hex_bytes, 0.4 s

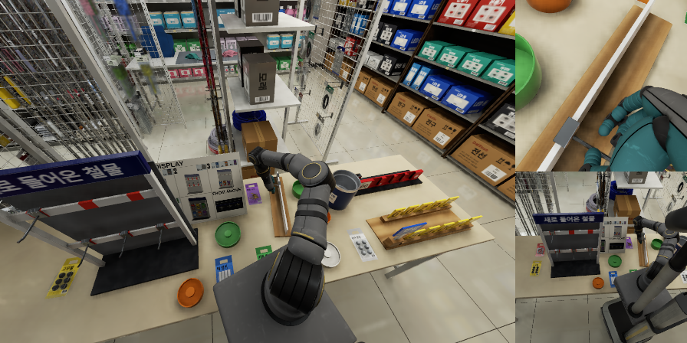R 82 714 572, 35 80 49, 6 50 -86, 9, tips 15 24 90, 15 54 92, 6 36 62. Base. Camera 764, 0 73 68, 100 0 0

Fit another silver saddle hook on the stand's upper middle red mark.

7FB80986C800800800E39800800800800800800800800800800800800
